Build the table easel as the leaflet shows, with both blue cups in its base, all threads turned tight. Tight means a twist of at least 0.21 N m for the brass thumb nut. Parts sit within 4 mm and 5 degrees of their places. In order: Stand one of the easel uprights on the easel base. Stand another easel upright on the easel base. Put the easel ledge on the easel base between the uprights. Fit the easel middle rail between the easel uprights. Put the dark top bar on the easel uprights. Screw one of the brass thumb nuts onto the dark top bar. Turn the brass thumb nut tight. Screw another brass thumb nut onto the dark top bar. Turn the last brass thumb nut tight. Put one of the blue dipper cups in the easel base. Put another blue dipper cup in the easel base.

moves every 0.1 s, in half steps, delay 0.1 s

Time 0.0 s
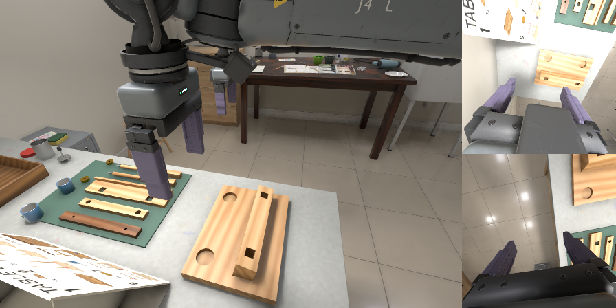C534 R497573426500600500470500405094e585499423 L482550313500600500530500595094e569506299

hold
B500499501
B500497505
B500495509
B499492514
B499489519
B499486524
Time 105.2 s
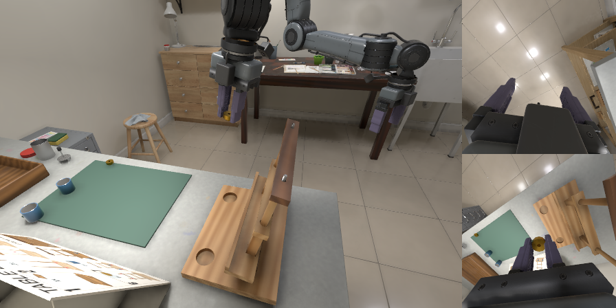C534 R502554368482598506580518443025e454449345 L625590414500600500413500451094e565527479

R594472475503484502500e590468516
R594478475503482502500e591480526
R591484478503482502500e595476535
R588488478504484500500e589478538
R564498483503488499500e561498530
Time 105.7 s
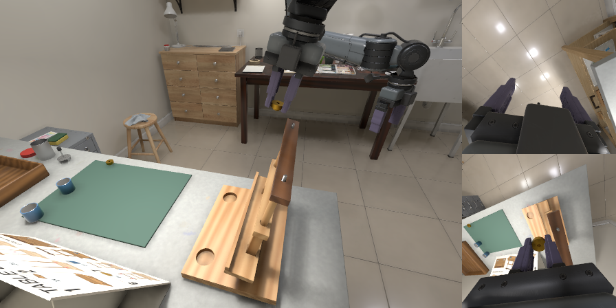C534 R530547360479597506589522460025e485439354 L625590414500600500413500451094e565528479

R527512492
R503516499
R497510501500500500500
hold
hold
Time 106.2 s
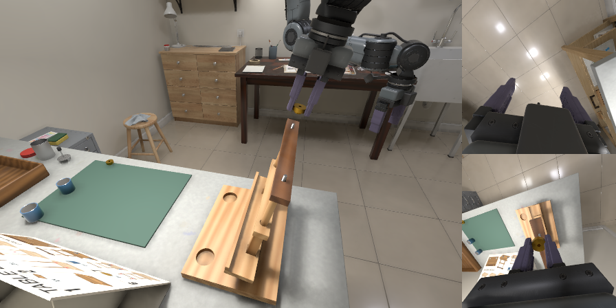C534 R536549359479597507590522463025e489441355 L625590414500600500413500451094e565527479

R500500500
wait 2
R500504500
R498508499
R496514500
R496518500
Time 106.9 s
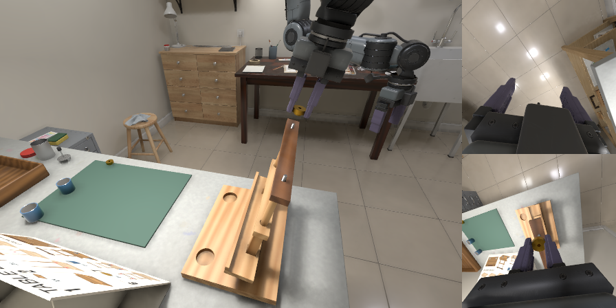C534 R536550359478597507590522463025e489442355 L625590414500600500413500451094e565527479

R495520502
R496520503
R497516501
R498512499
R498508499
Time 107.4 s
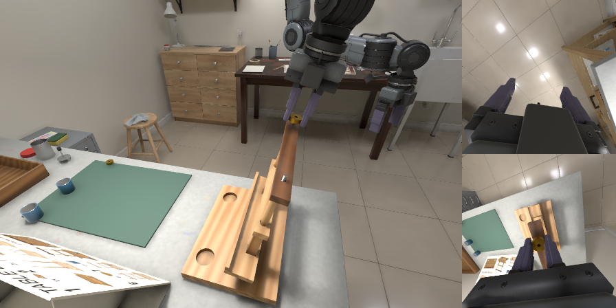C534 R534555359478597507590522463025e489445356 L625590414500600500413500451094e565527479

hold
hold
hold
R497504501
R497506501
hold
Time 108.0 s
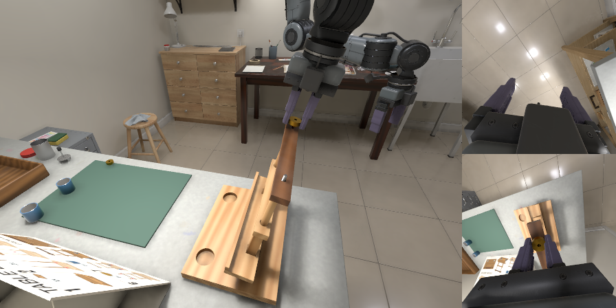C534 R534557359478597507590523463025e489446356 L625590414500600500413500451094e565527479

R500504500499506502500
R500504500491542504500
R499504502481580505500
R497504501478598506500
R497504501478602506500e493512496
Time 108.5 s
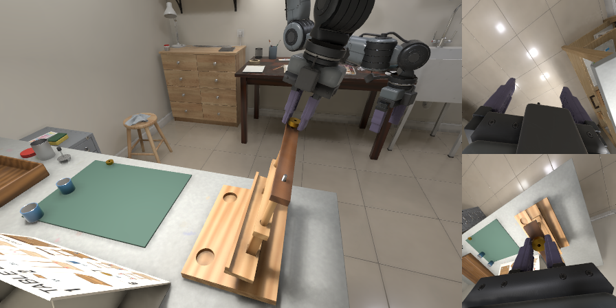C534 R534557359478597506574521436025e488448355 L625590414500600500413500451094e565527479

R497504501475602507500
R499504502477600508500e502504501
R498504499478602506500e501500498
R498504499475602507500e502496501
R499504502475602507500
